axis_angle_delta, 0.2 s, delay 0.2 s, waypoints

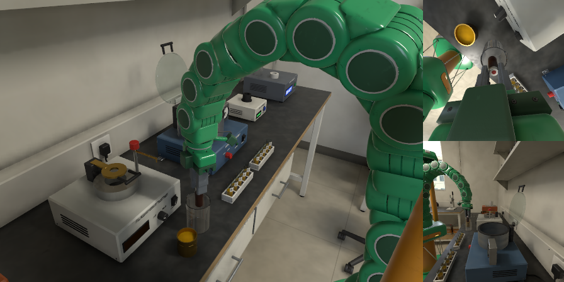R 432 291 147, 1 0 -100, 97 26 1, 22. Camera -209 438 653, 84 -24 -49, -26 -97 2

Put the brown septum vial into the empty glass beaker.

position: 0.0 0.0 -5.5; rotation: 0.40 -0.91 0.12 0.9; gripper: 1.5
